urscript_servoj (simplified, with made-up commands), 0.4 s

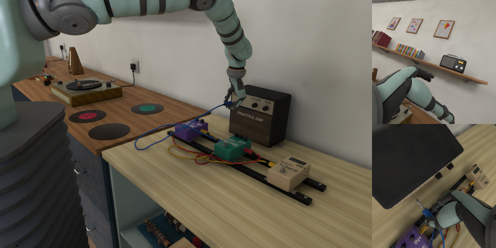R joints 54 98 -99 67 -65 58 -94, 330 -664 915, 47 43 -77, -55 -54 -64, 8, tips 13 28 105, 17 49 106, 3 48 106. L joints 29 43 -23 118 66 -20 65, 484 69 1177, 12 -98 -14, -91 -5 -41, 81, tips 13 10 103, 18 -89 104, 3 -89 105. Torso joints 319. Camera -629 -482 1234, 92 -2 -39, -2 -100 0
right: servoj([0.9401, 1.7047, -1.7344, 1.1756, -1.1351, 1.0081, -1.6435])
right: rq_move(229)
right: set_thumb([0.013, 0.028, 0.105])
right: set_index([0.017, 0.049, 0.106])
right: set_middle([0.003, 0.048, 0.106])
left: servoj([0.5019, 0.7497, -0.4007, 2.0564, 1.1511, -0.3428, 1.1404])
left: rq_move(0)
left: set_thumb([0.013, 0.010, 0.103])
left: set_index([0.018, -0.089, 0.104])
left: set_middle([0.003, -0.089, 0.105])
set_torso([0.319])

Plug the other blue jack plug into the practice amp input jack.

right: servoj([0.9274, 1.6595, -1.7189, 1.0727, -1.1104, 1.0365, -1.7456])
right: rq_move(253)
right: set_thumb([0.012, 0.045, 0.099])
right: set_index([0.017, 0.038, 0.101])
right: set_middle([0.004, 0.039, 0.101])
